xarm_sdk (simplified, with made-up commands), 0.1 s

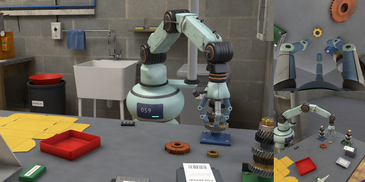R 548 342 129, -1 -1 -100, -99 -13 1, 49, tips 0 -34 146, 27 16 145, -27 16 146. Base. Camera 1669 333 487, -95 -24 -22, -24 97 -1
arm.set_servo_cartesian([547.5, 342.0, 129.5, 179.5, -0.3, -82.6])
arm.set_gripper_position(294)
arm.move_thumb(0.0, -34.3, 145.7)
arm.move_index(27.3, 16.0, 145.4)
arm.move_middle(-27.4, 15.8, 145.7)
base.move(0.0, 0.0, 0.0)

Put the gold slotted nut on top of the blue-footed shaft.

arm.set_servo_cartesian([556.2, 340.8, 103.7, 180.1, -0.2, -78.5])
arm.set_gripper_position(347)
arm.move_thumb(0.0, -36.5, 146.2)
arm.move_index(32.5, 18.8, 146.2)
arm.move_middle(-32.0, 18.7, 146.4)
base.move(0.1, 0.0, 0.0)
